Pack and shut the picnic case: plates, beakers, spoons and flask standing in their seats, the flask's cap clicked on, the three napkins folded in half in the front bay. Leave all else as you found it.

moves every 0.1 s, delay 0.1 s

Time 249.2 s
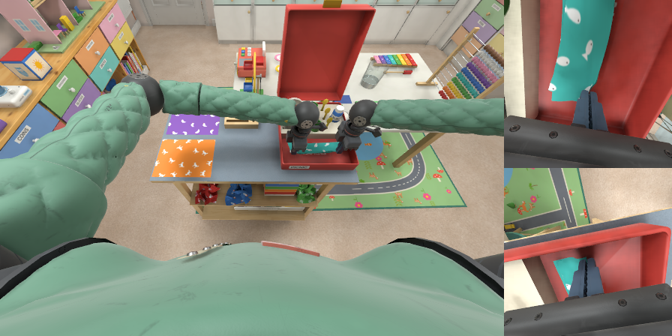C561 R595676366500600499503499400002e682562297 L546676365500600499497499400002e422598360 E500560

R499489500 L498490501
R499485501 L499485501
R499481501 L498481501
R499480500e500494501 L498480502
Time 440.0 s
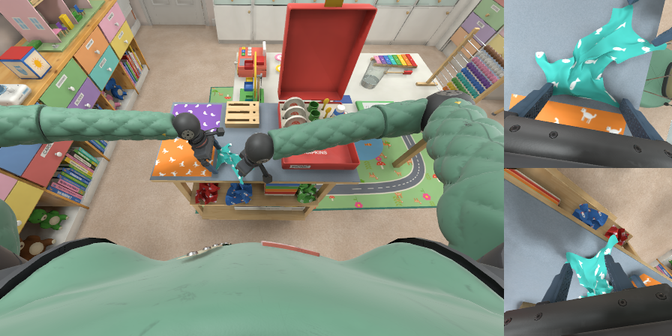C561 R496671341479595521431501427053e631597343 L467676355531595499498500400109e338582315 E500560

hold
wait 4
R500503499500499501504
R499508499500498502500e501501499
R500510500
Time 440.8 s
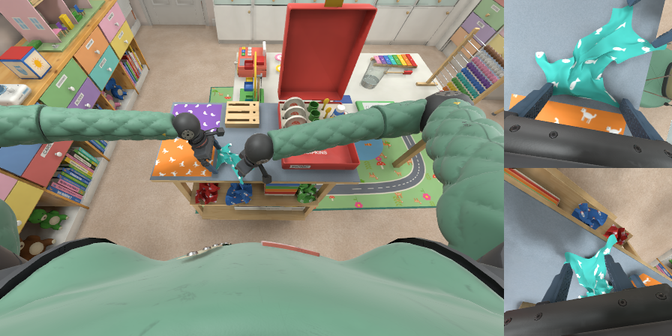C561 R496671341478595521432501427053e631598343 L467676355532595499498500400109e338582315 E500560

R500510500
R500510499
R500508499
R501507499
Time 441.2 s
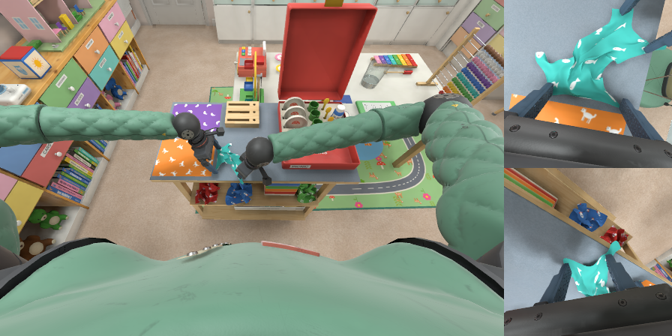C561 R496675342477595521433500426057e631600342 L467675355531595499498500400109e337582315 E500560

hold
R503508500499497500500
R505508502499494499503
R506507503500493499500
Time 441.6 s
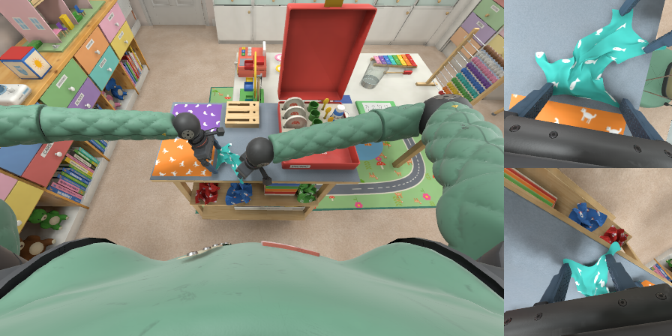C561 R496675342476595521434499425057e632599342 L467675355531595499498500400109e338582316 E500560

R506507504500493500500
R507507504500493500500
R507507504500493499504
R507508504500493499500
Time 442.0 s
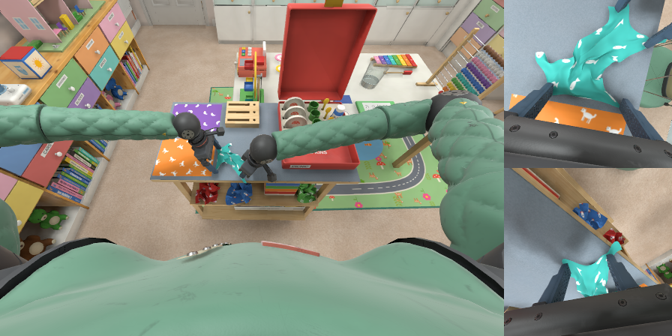C561 R498675343474595518442500418060e634596342 L467675356532595499498500400109e338582316 E500560

R507507503500493499500
R507507503500493499500
R507508504500493500504e503491501
R508508504500494499500e503492501
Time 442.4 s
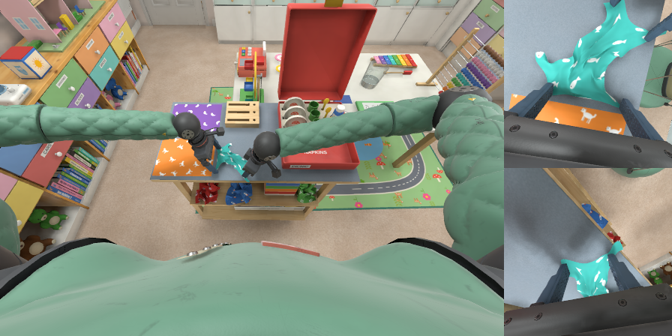C561 R499675345472595515451500413064e636593342 L467675356532595499498500400109e338582316 E500560

R508508503500494499503
R507508503499494499500
R507507504500494499500
R507508504500494499503
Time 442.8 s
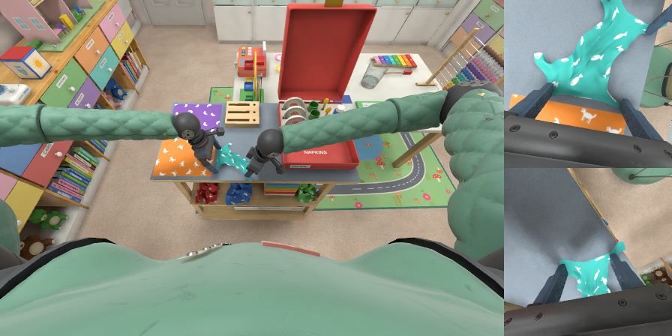C561 R502675346471595513459500409069e638589342 L467675356532595499498500400109e338582316 E500560

R507508504500495499504
R508508504500495499500
R508508504500495499503
R507508504500495499500
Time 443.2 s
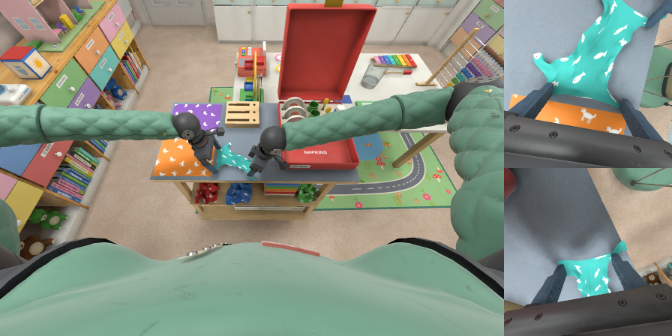C561 R504675348470595510466500406074e640586342 L467675356532595499498500400109e338582316 E500560

R507508503500495499503
R507508503500495499500
R508508503500495499504
R508508503500496499500
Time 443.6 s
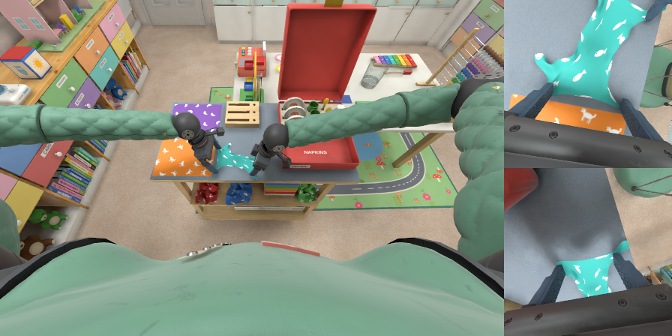C561 R505675349469595508473500404079e641584342 L467675355532595499498500400109e338582316 E500560

R508508503500496499504
R507508504500496499500
R507508504500496499503
R507508504500496499500
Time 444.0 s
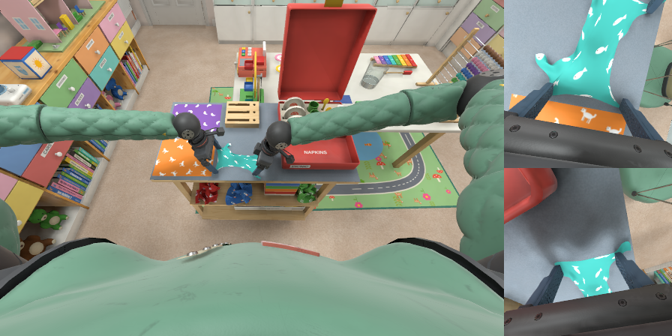C561 R508675351469595506479500402085e643581341 L467675356532595499498500400109e338582316 E500560

R508508503500496499505
R508508503500496499500
R508508503500497499504
R508508503500497499500
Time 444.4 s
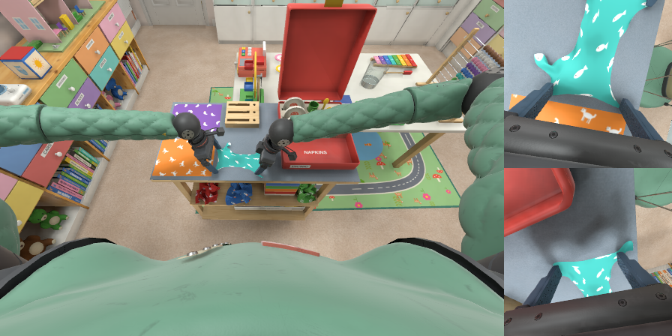C561 R510675352468595505485500401091e644579341 L467675355532595499498500400108e338582316 E500560

R508508503500497499504e498496502
R508508504500497499500e499495502
R508508503500496499505e499498501
R509508503500497498500
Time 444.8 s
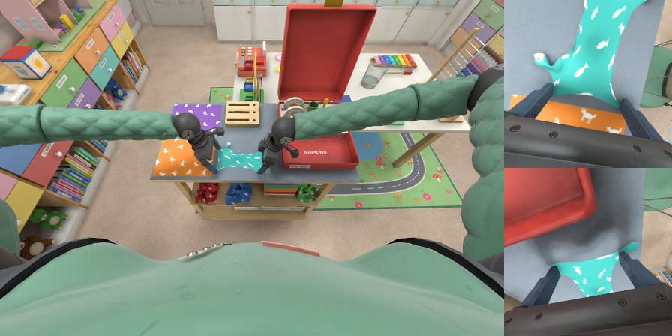C561 R511676354468595503490500401096e645577341 L467676355532595499498500400108e338582316 E500560

R509508503500497498500
hold
hold
hold
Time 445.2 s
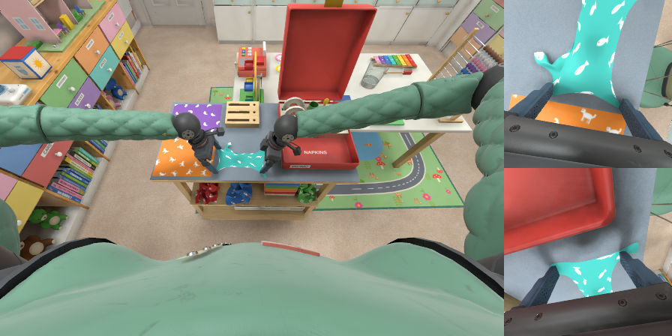C561 R513676355468595502494500400100e646575340 L467676355532595499498500400108e338582316 E500560

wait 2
R503507500
L500507499500500501497
R502507500 L500506499
R502506500500500499490
R501506500500500499490
R501506500500499499497 L501506498
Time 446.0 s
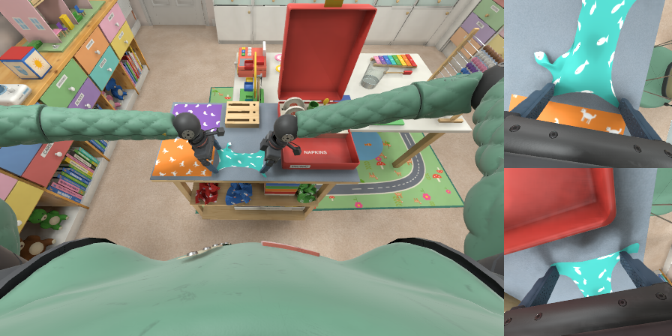C561 R513676355468595502494500400100e646575340 L467676355531595499498500400105e338582316 E500560

L501505498
R500505499500500499508 L501505499500500501497
L502505499
R500505498
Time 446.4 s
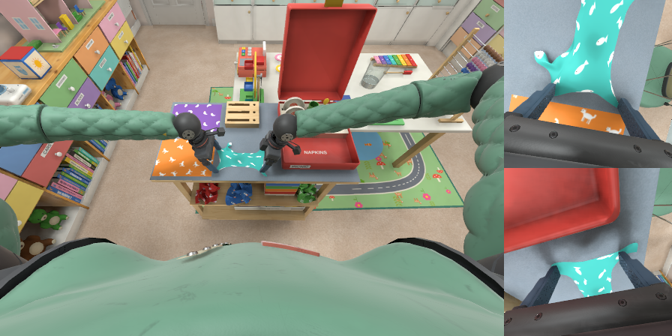C561 R513675355469595502494500400097e646575340 L467675355531595499498500400102e338582316 E500560

R499504498 L502504498
hold
R500503498 L501503498
R500502498 L501502498
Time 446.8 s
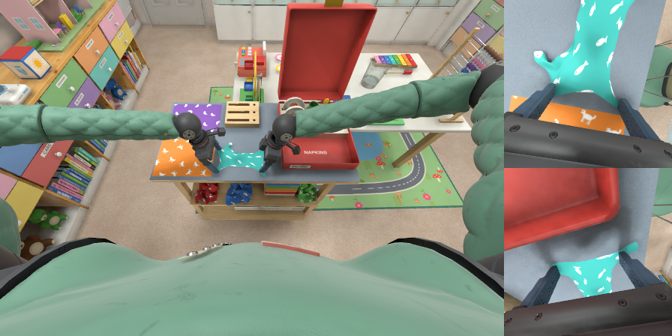C561 R513675355469595502494500400097e645575341 L467675355531595499498500400102e338582316 E500560

R500501498 L501501498
R501500498 L501500498
R501499498 L501498498
R501497498 L501497498
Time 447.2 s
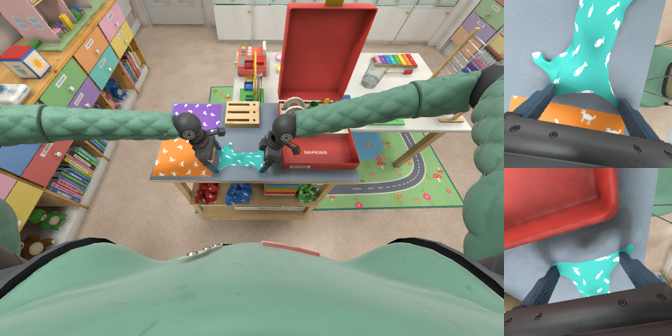C561 R513675354469595502494500400098e645575340 L467675354531595499498500400102e338582315 E500560

R501493498 L501493499
R501489499 L501489499
R500486499 L501486499
R500485499 L501485499
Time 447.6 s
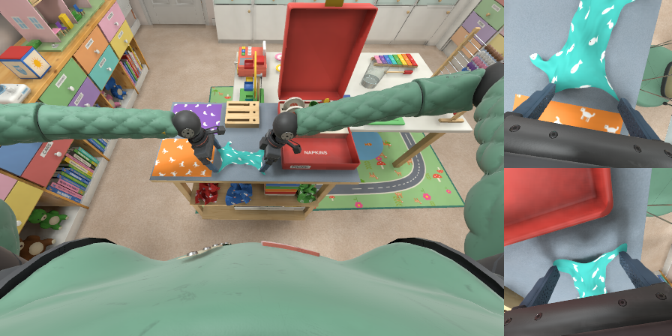C561 R513672354469595502494500400098e646574340 L467672354531595499498500400102e338581315 E500560

R500486499 L501486499e501493504
R500488499 L500488499e501493504
R501493499 L500492499
R501497499
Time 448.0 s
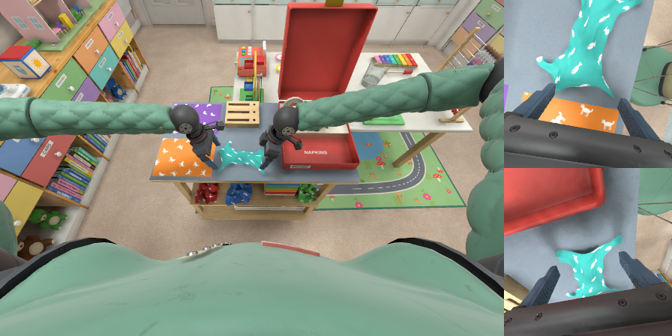C561 R512667354469595502494500400098e647571340 L467667354531595499498500400102e337578315 E500560

L501499499
hold
hold
hold
R501500499
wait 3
R500501501500498500493 L504500503500502499497
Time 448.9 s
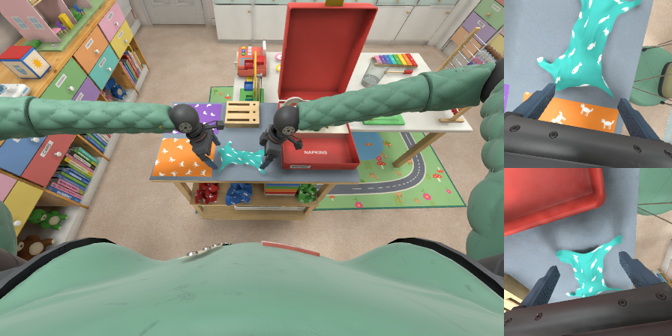C561 R513667354469595502494500400098e647570340 L467667354531595499498500400102e337577315 E500560

R498502503500497500480 L507501509500505499489
R497503505500496500500 L510503514500508499500
R496503506500495500476 L513504518500511499480
R496503506500494500500e492498507 L514504519500511499500
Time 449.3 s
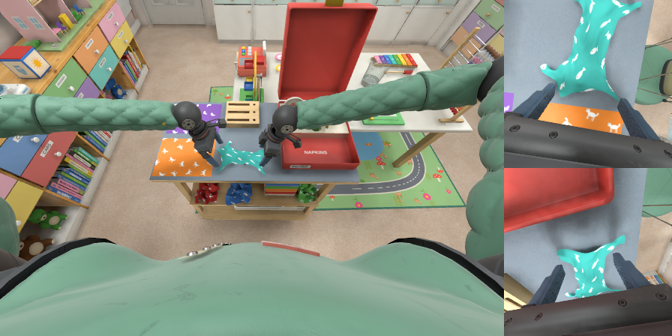C561 R512668356469595500498500400078e646570341 L470667358532595497491500400102e339578318 E500560

R497503506501495501494e492498506 L514503518500511498477
R498502504501496501500 L511502514500509498500
R498501502500497500500 L508501509500506499500
L504499505
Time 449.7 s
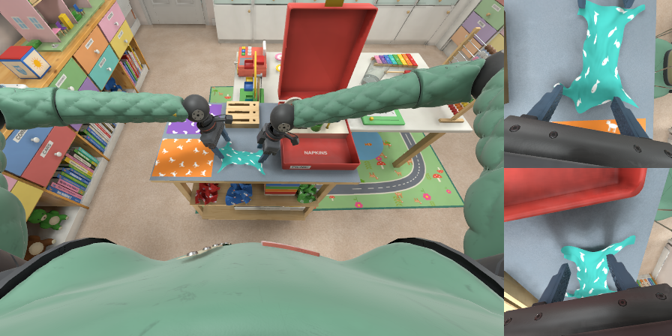C561 R510670358468595498505500400060e643570342 L475670365533594491476500403079e345579325 E500560

R500499500
hold
hold
R500504499500501500500 L501505498
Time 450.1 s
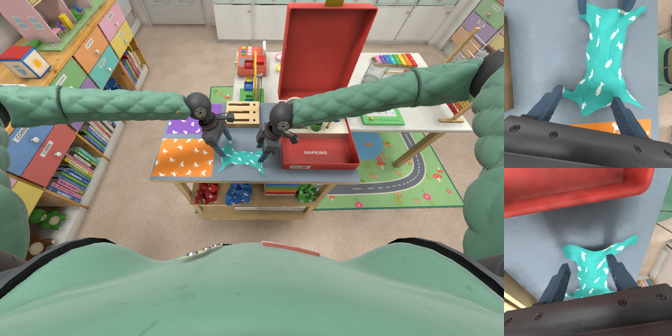C561 R510670359469595498507500400060e642570343 L476670367533594491474500403079e347579326 E500560

R500509498 L501510498
R500512498500501500500 L501512499501500501500
R500511499 L500510500
R501510499 L500509499
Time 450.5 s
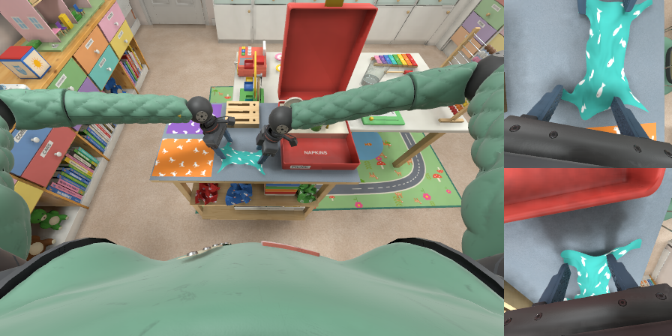C561 R510674358469595498505500400060e642572343 L476674367533594491474500403079e347581326 E500560

R501508499 L500508499
R501507499501500500497 L500507499
L500508499
R501507500500501499500 L499508499500499500500
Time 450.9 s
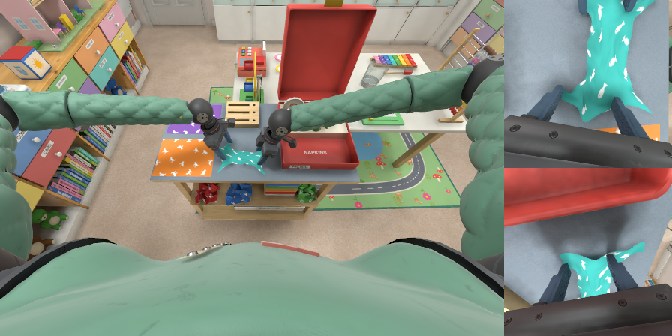C561 R510676359469595499506501400059e641574344 L476676368532594491474500403079e348583327 E500560

R502507502500501499507 L498508499500497500503
R502507503 L497508499501496500500e500502500
R503507504500501500510 L496508499501497500500e500501500
R503507503 L496508498500497500500e500503499
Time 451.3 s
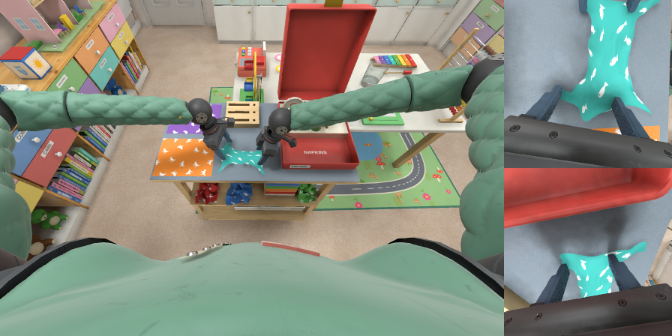C561 R510676361469595499505500400066e641574344 L476675368533594492477500403081e347582327 E500560

R503507503 L496508498501497501500e500506498
R503507503500501499500 L496508498501497501500
R503507503500502499505 L496508498500497501503
R502507503 L495508498501497501500
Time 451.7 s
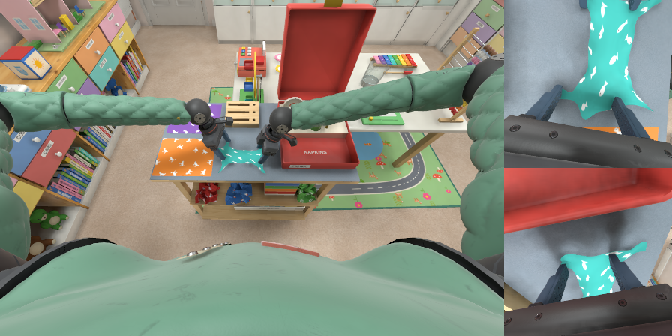C561 R510675362469595499504500400071e642574344 L474675369534594494482500402084e346582326 E500560

R502507502500501499503 L496508498501497501500
R503507503 L496508498500497501500
R503507503 L495507498
R503507503 L495507498501497501500
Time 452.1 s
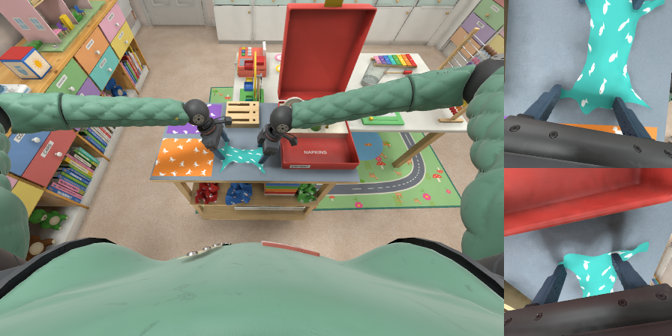C561 R511675363469595499502500400074e642574344 L473675368534594495486500401084e345582325 E500560

R503507503500501500505 L495507498501497501504
R503507503 L496507498500497501500
R503507502500501499503 L496507498501497501505
R503507503 L495507498501498501500
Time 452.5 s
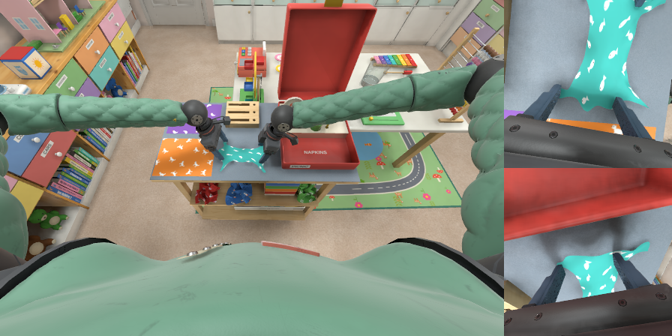C561 R512675364468595499502500400081e643574343 L472675368534594496490500401088e344582324 E500560

R503507503500501499500 L495507498500498501500
R503507504 L496507499501498501500
R503507503500501499505 L496507499501497501503
R503507503 L496507499
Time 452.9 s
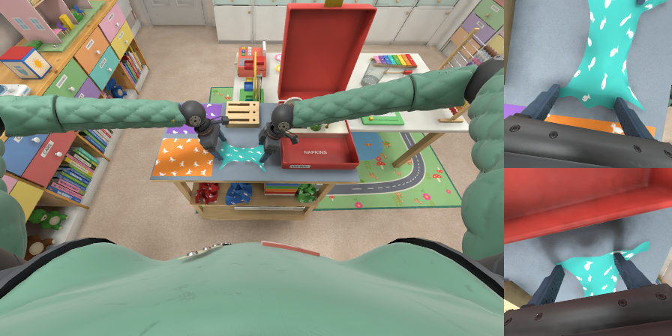C561 R512675365468595500501500400086e643573343 L471675369535594498493500400091e343582323 E500560

R503507503500501499503 L496507498501498501500
R503507503 L495507498501498501500
R503507503500500499503e496501503 L495507498501497501503
R503507503e496501503 L495507498
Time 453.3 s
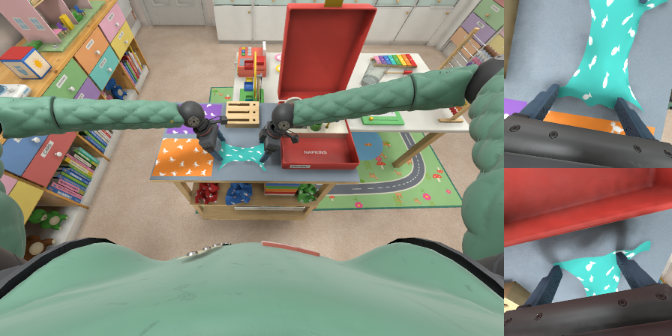C561 R513675366469595500500500400090e643573343 L470675368535594499497500400094e342582321 E500560

R503507503500501499500e497502502 L495507498501498501500
hold
hold
hold
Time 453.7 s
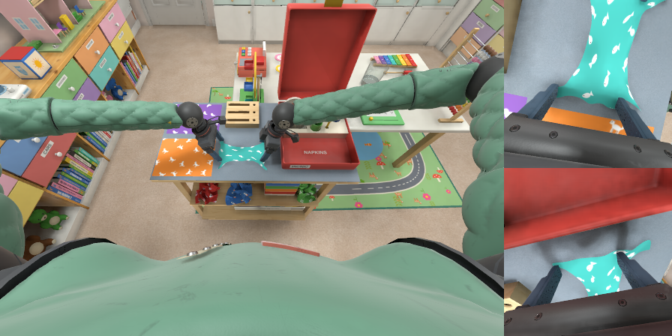C561 R513676367469595500499500400091e643572343 L469675368535594500500500400094e341582320 E500560

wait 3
L498507499
R501507500500500499497 L499507499501500502497
R501506500 L499506499
R501506500500500500496
L500506499
R500505498500500499497 L500505499501500501497
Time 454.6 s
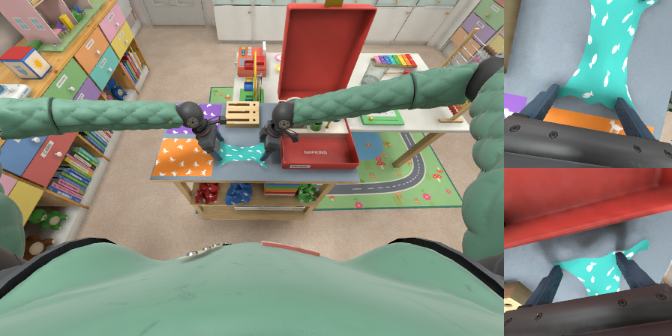C561 R513675368469595500499500400087e643572343 L469675368535594500500500400092e341582320 E500560

hold
L500505499501501501497
R499504498 L501504499
R499504498500499500500
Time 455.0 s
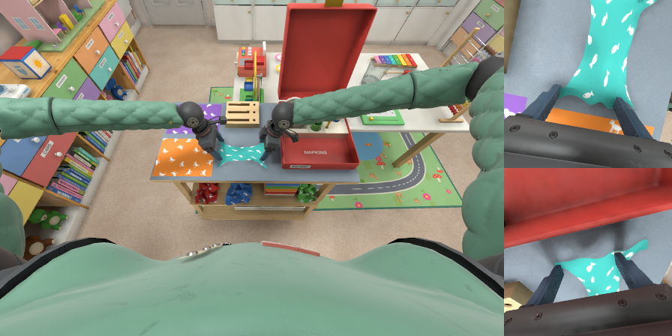C561 R513675367469595500499500400084e643572343 L469675368534594500499500400087e342582320 E500560

R499503498 L501503499
R500502499 L501502499
R500501499 L501501499
R500500498 L501500499500500500503
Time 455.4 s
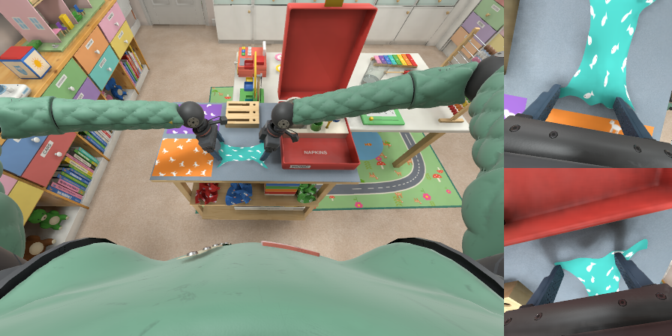C561 R513675367469595500500500400084e642572343 L470675368534594500499500400087e342582320 E500560

R500498498 L501498499
R500496498 L501497499
R500493498 L500493499
R501490498 L500489499501500500497
